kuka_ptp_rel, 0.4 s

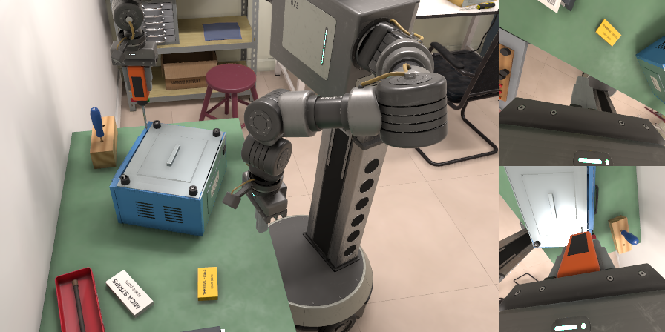R joints 119 21 -117 98 -70 25 105, 540 -184 346, 0 0 -100, 87 -49 0, 42. L joints 118 47 -126 116 -69 10 -28, 470 351 271, 0 0 -100, -5 -100 0, 0. Torso joints 835. Base. Camera 838 907 1040, -38 -64 -67, -87 50 2

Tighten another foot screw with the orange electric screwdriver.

R: PTP_REL {A1 -3.14, A2 -16.08, A3 -5.01, A4 -24.90, A5 0.83, A6 9.01, A7 -12.55}
R: GRIP(31.9)
L: PTP_REL {A1 -0.07, A2 -0.01, A3 -0.04, A4 -0.22, A5 0.04, A6 0.05, A7 -0.20}
